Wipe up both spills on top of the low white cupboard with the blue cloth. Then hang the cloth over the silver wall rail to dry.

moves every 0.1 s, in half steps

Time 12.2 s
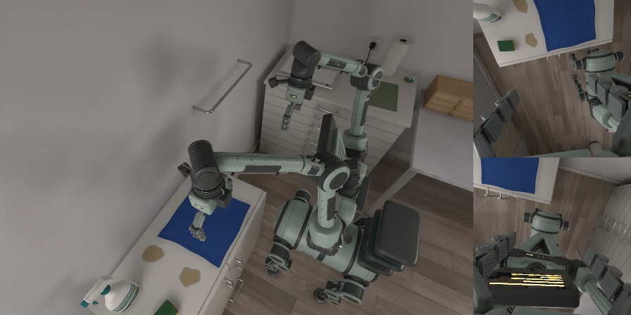C553 R545649400500600500547500588116e612628434 L484649312500600500547500588116e556628334

hold
hold
L500504498
L498508496500500498500
L497512492500498496500
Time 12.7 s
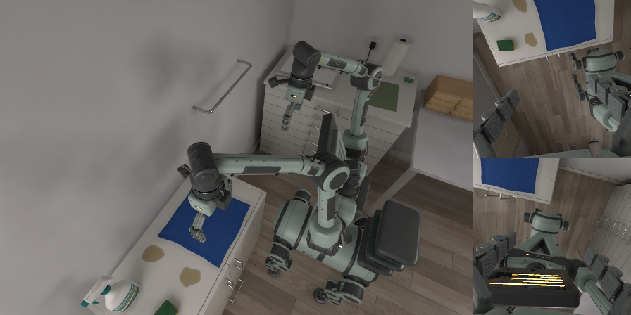C553 R545649400500600500547500588116e612628434 L484650312501600500547500588116e556628334

L497520490501496494500e483504507
L497526486501496492500e481506512
L495528486501498490500e477508510
L498532482501496490500e475508510
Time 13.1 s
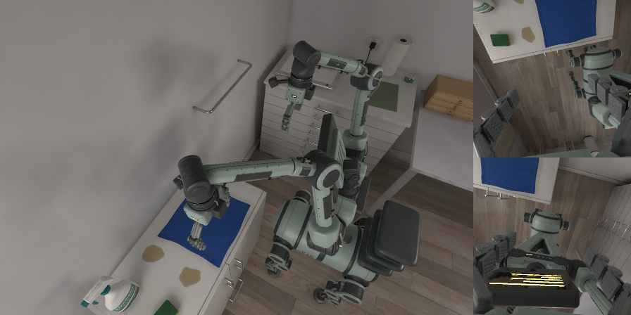C553 R545649400500600500547500588116e612628434 L483656309507600501544496590116e552629335

L498538478501494488500e475510512
L500540476501494488500e471512513
L502544472501494488500e469514515
L505546470501492488500e464516517
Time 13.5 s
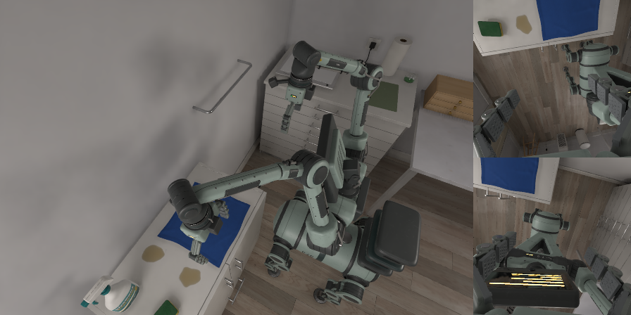C553 R545649400500600500547500588116e612628434 L484665303516599503539491592116e546632338

L507546470501490486500e460520517
L511548469501490486500e458522518
L515550467503488488500e458526520
L519548466501486488500e456528520
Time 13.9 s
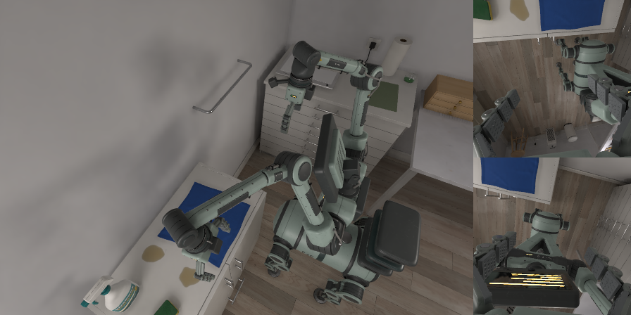C553 R545649400500600500547500588116e612628434 L487676295525596508529485594116e537637342

L523546466501486488500e454532522
L527542466501486490500e452536522
L531540469499486492500e452542524
L535536471496484496500e454544524
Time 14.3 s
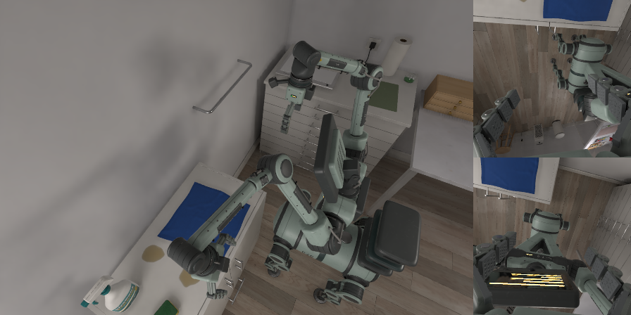C553 R545649400500600500547500588116e612628434 L493686288531594511517483597116e526645347

L536532473496484498500e452548524
L538528475494484499500e450554524
L540526477492486501500e452558524
L540520481490486503500e454564522
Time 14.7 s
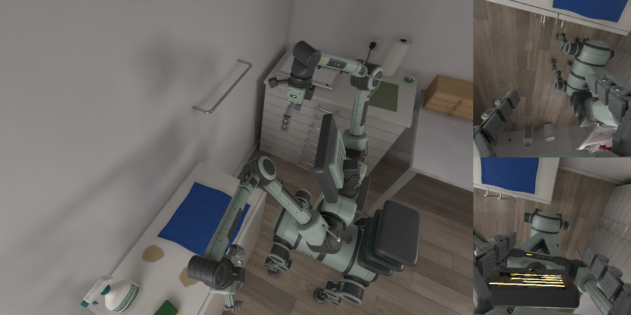C553 R545649400500600500547500588116e612628434 L502692283528595511505487599116e516656352

L539514487485488507500e456568522
L539510491481490508500e458574522
L539508495479492510500e460576521
L534504499475496512500e462582519
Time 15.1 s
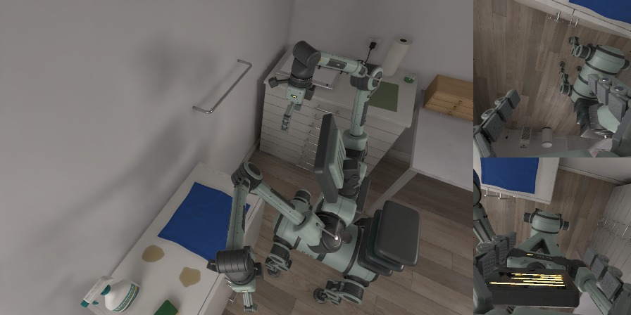C553 R545649400500600500547500588116e612628434 L511694281519598498499503600116e506672357

L532500505471500513500e466586517
L527500510469504513500e471590515
L523498514465508513500e475594512
L519496516461514515500e479596508
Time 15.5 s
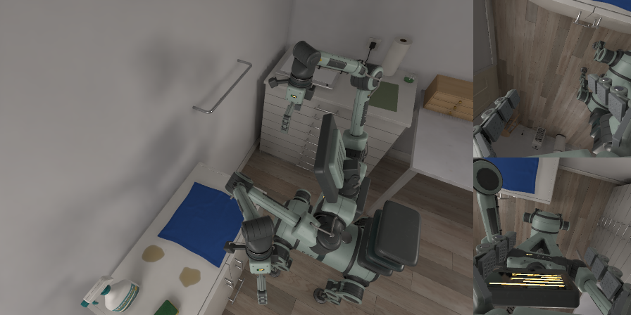C553 R545649400500600500547500588116e612628434 L517694284506595470502530596116e500692361

L512496519459518512500e485600509
L508496525455524510500e492602505
L506496529451530508500e498606504
L502494528447532505500e502608498
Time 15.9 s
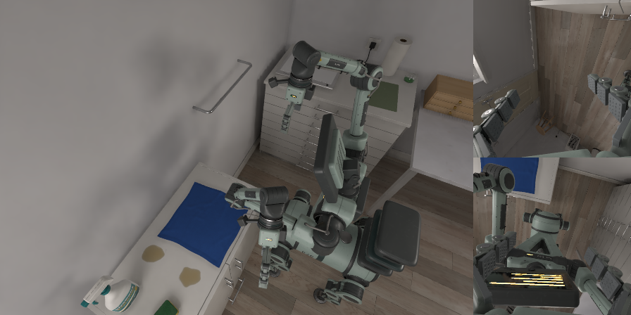C553 R545649400500600500547500588116e612628434 L518692290489577437516563576116e498715362

L499478514435528504500e502608480
L504428476415506503500e491602447
L515370447403474504500e478580412
L523342446408452500500e471558391
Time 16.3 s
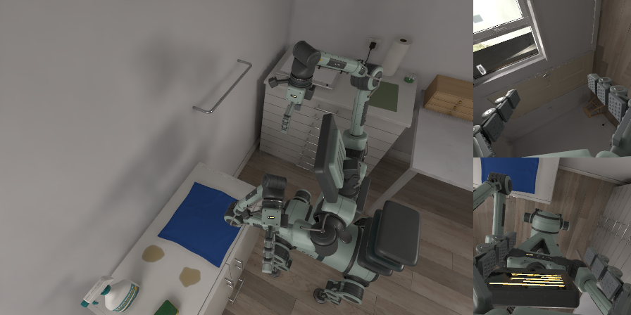C553 R545649400500600500547500588116e612628434 L520672284493522403515597521116e497737351

L525340466414444492500e474546379
L521346492417440485500e483542372
L507356517420442479500e493538369
L485362537422444473500e502530366
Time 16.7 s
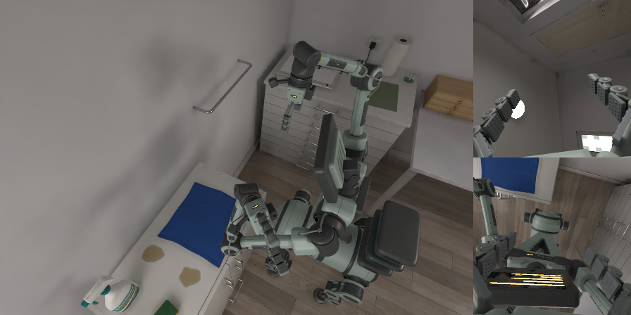C553 R545649400500600500547500588116e612628434 L523639285533461414530591470116e493745325

L461372553422448469500e510518366
L438386567423452465500e520514367
L415402573425454459500e528506368
L393422571430458456500e533496372
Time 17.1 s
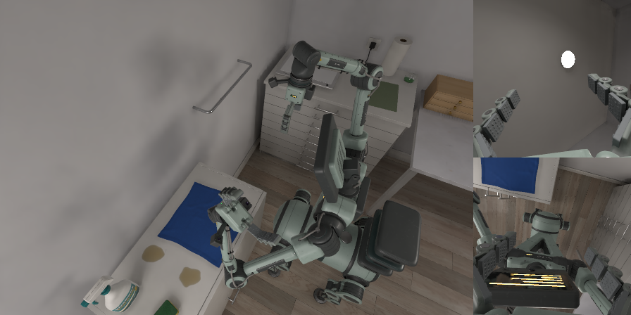C553 R545649400500600500547500588116e612628434 L507616300537414465567551446116e496747296

L379440570430464454500e536484383
L375454569432474454500e538474391
L389470577434488452500e534462407
L412484587438506452500e529458426
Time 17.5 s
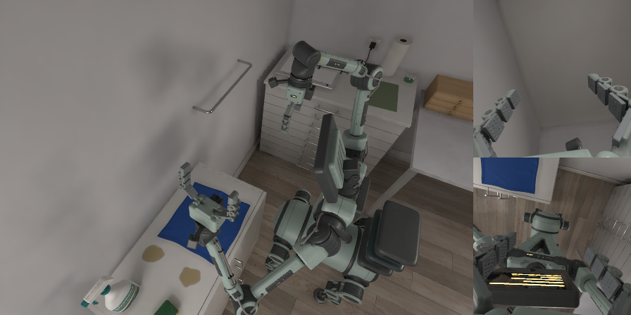C553 R545649400500600500547500588116e612628434 L482608318506402517583495445116e504741274

L435500595442520451500e523456442
L451516596448526449500e520456452
L458532593453524446500e520456454
L463548583455522444500e524456458
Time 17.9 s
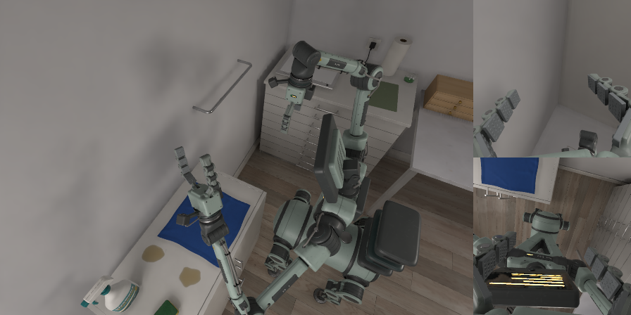C553 R545649400500600500547500588116e612628434 L470614340477420555560444443116e509732263

L468562571459518444500e526460458
L467572557463512443500e528458458
L468580543465506443500e527460462
L473590534467502443500e529458464
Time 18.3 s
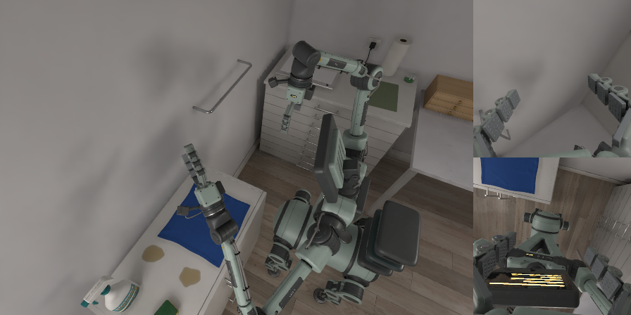C553 R545649400500600500547500588116e612628434 L463632353454454576522411459116e514724255

L474602524469498445500e529466468
L475614516468494447500e531470469
L471632508464490449500e528468474
L472648498460486452500e530470475
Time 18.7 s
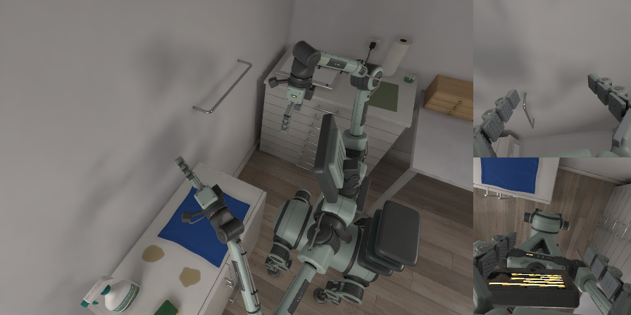C553 R545649400500600500547500588116e612628434 L457659356439496579485402483116e521716248

L475666484456484454500e532472477
L480678472452482456500
L491678461451484460500
L500668450453486464500e532476483
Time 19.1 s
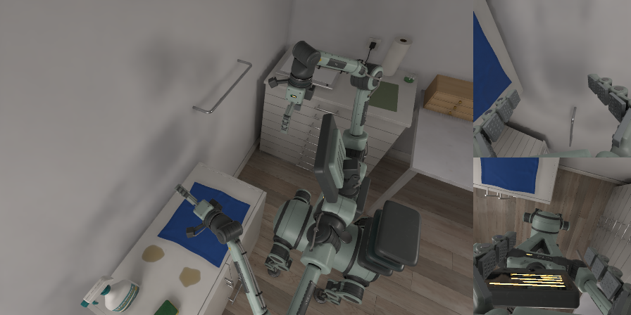C553 R545649400500600500547500588116e612628434 L453698349435542564455412513116e529710243

L511650443457488466500e523480486
L517632439463488469500e519486490
L524614438466490471500e519488492
L527598440468492473500
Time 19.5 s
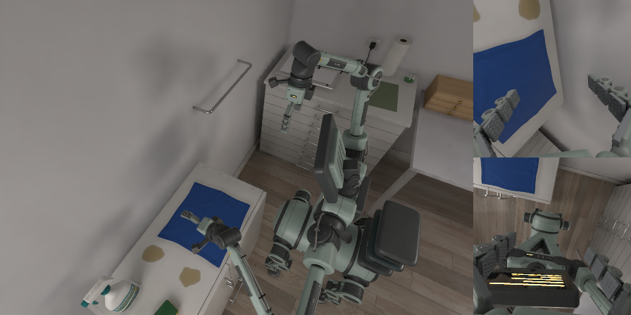C553 R545649400500600500547500588116e612628434 L458727335444571543435431530116e536705239

L529586444472492475500
L528570450476492480500
L526556456479494482500
L523544464483496484500e504498498
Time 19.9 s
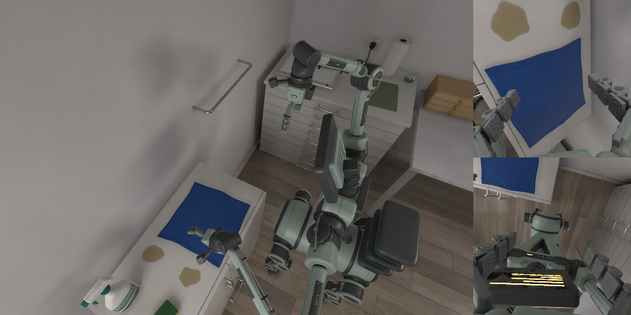C553 R545649400500600500547500588116e612628434 L464741325454585527424447537116e539701238

L519532472487496489500e502504498
L514520481493498491500
L507512489496498496500
hold
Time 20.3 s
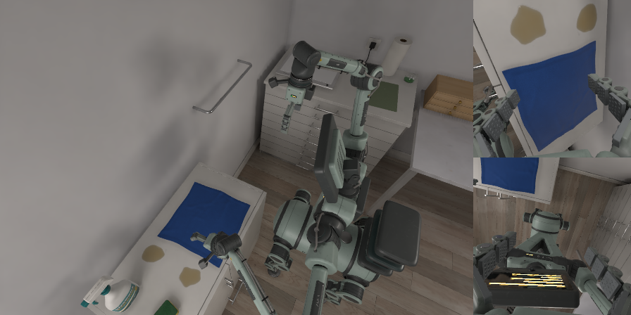C553 R545649400500600500547500588116e612628434 L467746321458588522421452538116e541701238

hold
hold
R486530495498512500495e488506519 L502502500496500496495
R471560487494526497490e475514538 L504502498495500492490
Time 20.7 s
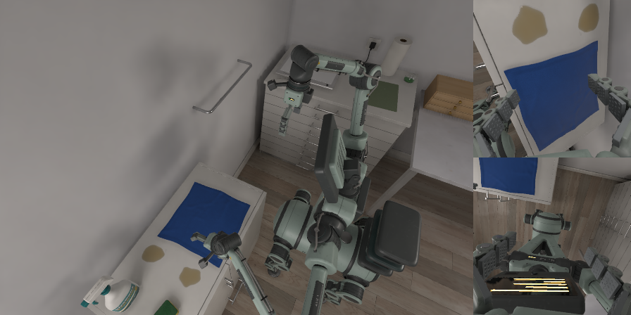C553 R543653399500600499553501585116e611629435 L467746321460589521420455539116e539702238

R461574487492532497500e462522547 L502504498495500490500
R461578485492534497485e460526547 L502504498495500490485
R463580485492536497500e469520533 L502504498495500490500
R461580485490536499482 L502504498495500490495
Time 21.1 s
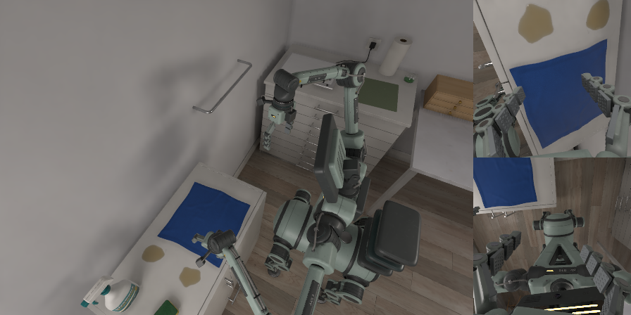C553 R535671396501600493574504567099e603633444 L468747320468593517416463540099e535706240

R461580485490534499500e472518524 L504504498495500492500
R463580485492534497495e470518521 L502504498495500492494
R463582487492536497500e475512510 L502504498493500489500
R461582485492536499494e480508502 L502506498493500489494
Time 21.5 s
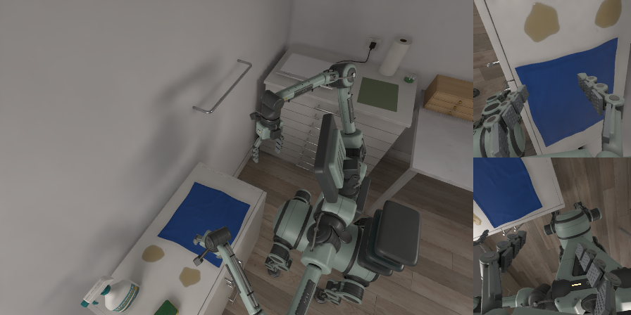C553 R526690392501599487589506544089e597636447 L468747320475596513414472542089e529710242

R461580485492534499500e478508498 L500506498495500490500
R463580485492534499494e476508496 L500506500495500490494
R463582485492534499500e474508494 L502506500495500490500
R461582487492534499494e471510491 L502504500493500491495
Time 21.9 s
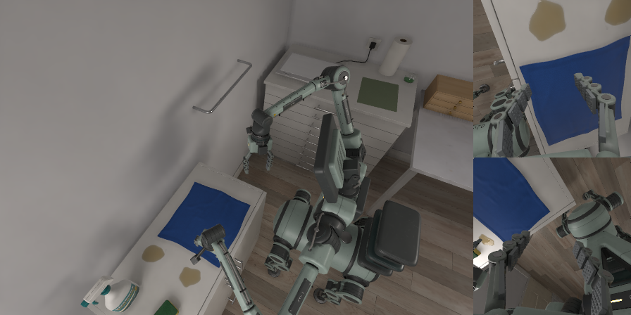C553 R518708389498598481598506519079e591638446 L469749320483598510412480543078e524715246

R461582487492536499500e469510489 L500504498493500491500
R463584487492536499494e467510487 L500508500495500490494
R463584485492534499500e463512485 L500508500495500490500
R463582485492534499494e462514481 L500506500495500492494
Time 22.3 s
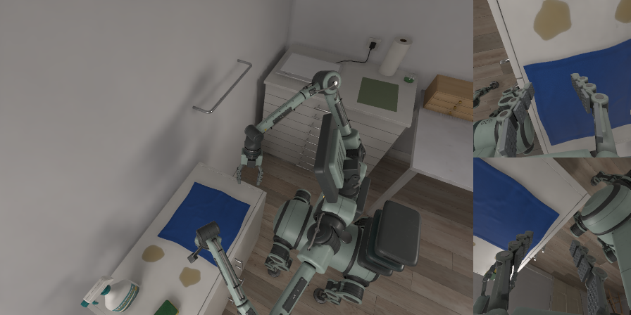C553 R509727385494597476600504491068e583641443 L469750320490599505411489544068e519719250

R461582485492536499500e460516478 L500506500495500492500
R461584487492536499495e458520476 L500508500495500490495
R463586487492534499500e456522474 L500512498493500489500
R467586487492532499500e454524474 L500520498495500492500
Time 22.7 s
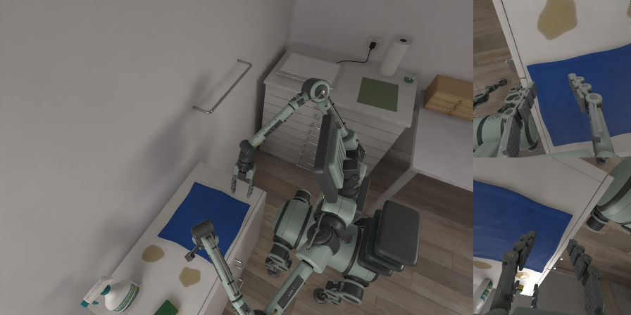C553 R501746382489596473593501464060e573646438 L469752319498600501410498544060e515723254

R477588490496522500500 L500538500497500494500
R486588495498512500500 L500560500
R492578499 L500568500
R498564502500502502500 L500560500500500500497
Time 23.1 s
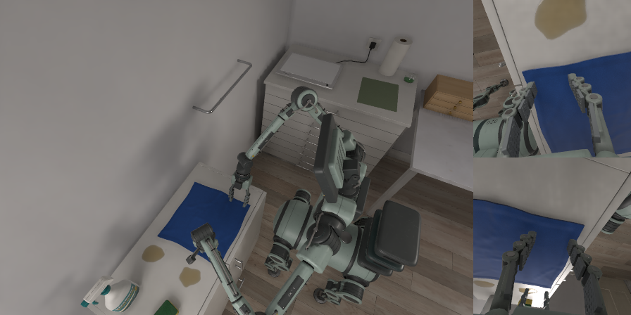C553 R498765381487595472590499457060e563653435 L469765319501600500410501544060e516724253

R500546500 L502544500
R500530500 L500532498500500500497
R500514500 L500516500500500500497
R500506500500500500497
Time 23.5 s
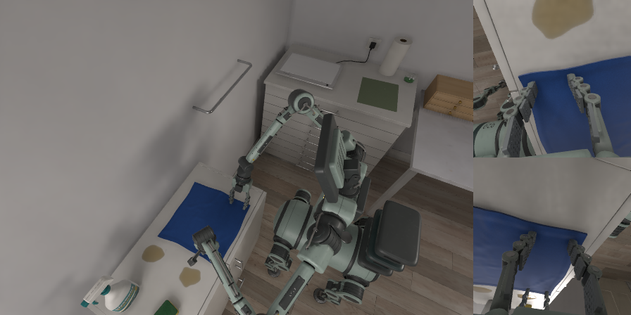C553 R498770381486595472590500456060e560656434 L469770319500600500410500544057e518725252

R500506500 L500506500
hold
hold
hold
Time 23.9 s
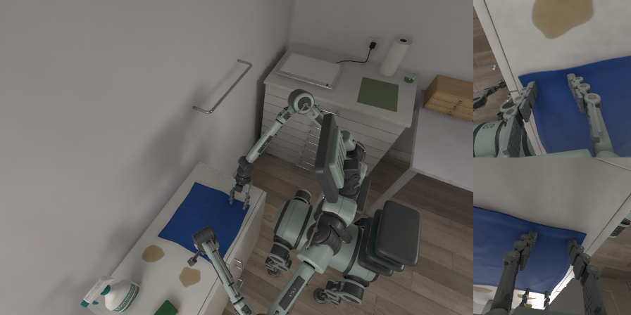C553 R498770381486595472590500456057e560656434 L469770319500600500410500544057e518725252

hold
R498504502502500500490 L498504502500500500490
R496504504502500500490 L496504504500500500490
R494504503500500500490 L494502503500500500490
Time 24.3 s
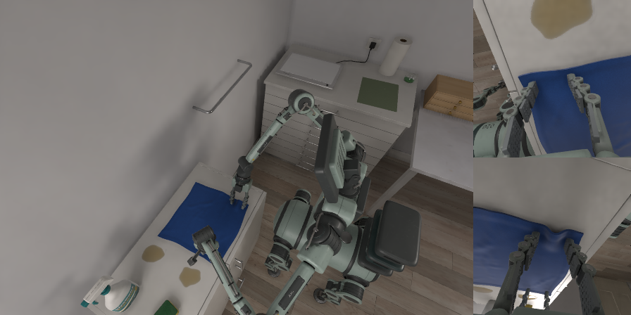C553 R498769381486595472590500456048e560656434 L468770320500600500410500544057e517725252

R492504505500500500490 L492502503
R492506505500500500490 L492504503
R494506503500500500490 L494504503500500500490
R494508503500498498490 L494508503500500500490
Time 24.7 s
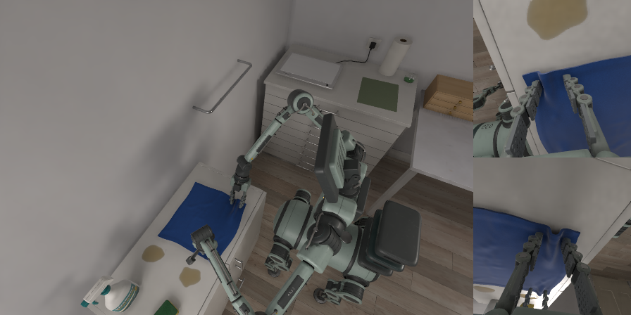C553 R496769382486595472590500456034e560657435 L467770320500600500410500544038e516726253

R494510503502498498490 L494510503500500498490
R496510502502500500490 L496510502500500498490
R500510500500500500490 L498510500500500500490
R500510500500500500490 L498510500498500500490
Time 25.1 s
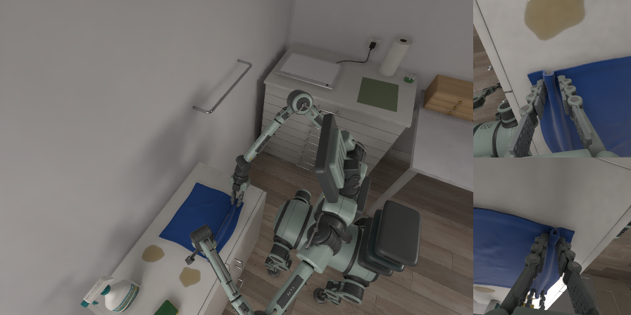C553 R496770382486595472590500456015e559657435 L466770321500600500410500544021e516727254

R500508500500500500492 L498510500498500498490
R500508500500500498494 L500508500500500498491
R500508500500500498495 L500508500500500500493
L500508500500500500495
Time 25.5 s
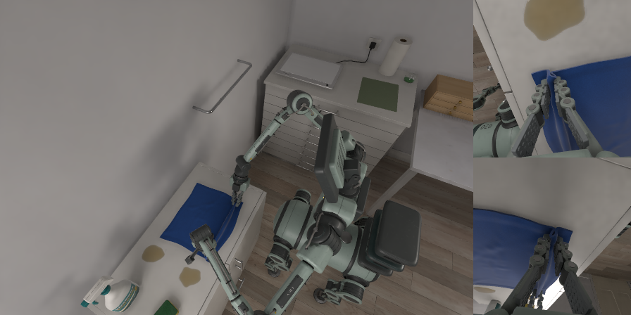C553 R496770382486595472590500456008e559658435 L466770321500600500410500544008e515727254

hold
hold
R488506473500500502500 L486506475500502500500
R475506446497500506500 L472506447498502502500
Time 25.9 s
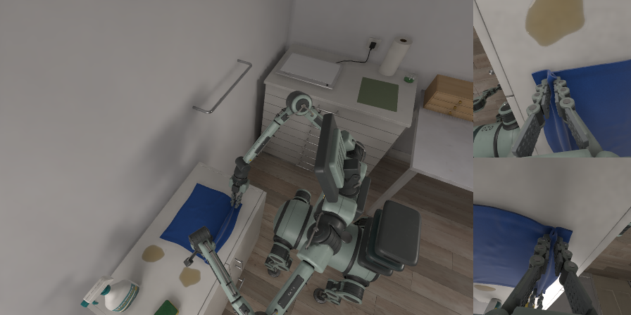C553 R494770378485595471590501456007e558658433 L464770317499600500411500545007e516726253

R470504431495500508500 L466506433498500504500
R470504429495502508500e476522474 L464504433498500504500
R468502429495502508500e475528482 L464504433498502504500
R466502429493500509500e475530482 L462504432498502504500
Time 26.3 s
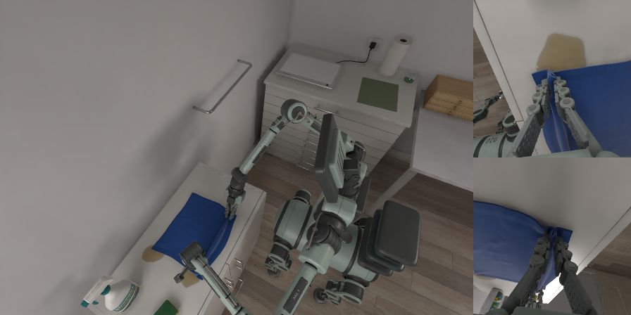C553 R487769363479593468589504455008e554662427 L457770303497600499411498546007e521721248

R466502429493500509500e476532480 L462502432497502506500
R464500433495502510500e476534480 L459502436497502506500
R453500446497502512500e473538484 L446502451497502508500
R439500465497500514500e475542490 L432502470497500510500
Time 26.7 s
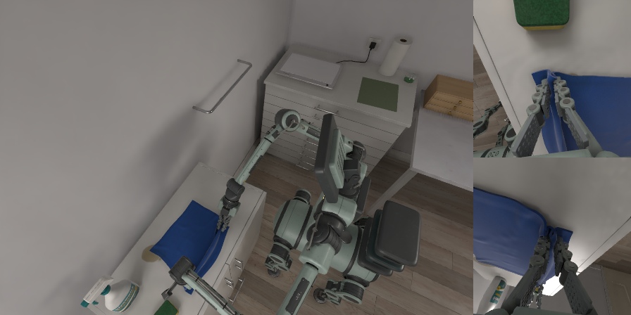C553 R478769350472590466588510454008e548670423 L446770291492600498412494547007e523719247

R432500494499500514500e479544506 L424502499499500510500
R432500518503500514500e482546521 L421502525501500510500e454536544
R433500532505500514500e484546527 L422502539501500512500e453530550
R433500536505500514500e486546525 L422502543503500514500
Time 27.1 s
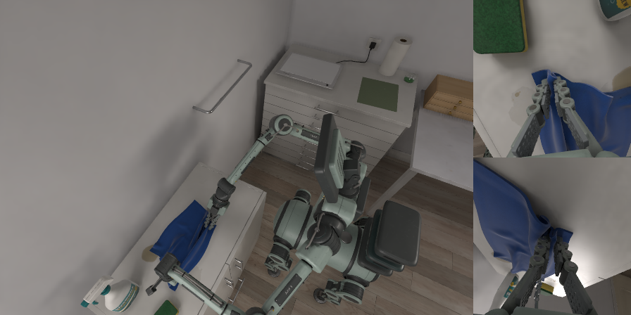C553 R463769354463587467587520455008e543681426 L429770296485599499412487547007e513726256

R433500536505500514500e489538513 L424502544503500512500
R435502536505500512500 L424502544503500512500
R437502535505500512500 L426502542503500514500
R439502531505500512500 L430502540501500514500
